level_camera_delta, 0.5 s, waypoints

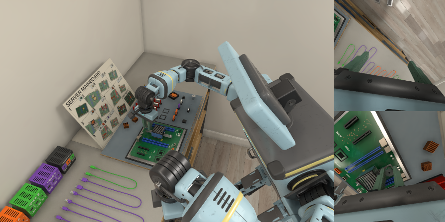R -97 876 800, 0 100 0, -81 0 58, 21. L 10 648 269, 0 100 0, 18 0 -98, 110. Base. Camera 947, 0 69 72, 100 0 0

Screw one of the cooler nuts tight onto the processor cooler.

R500500500500630500490 L500500500 B500500500
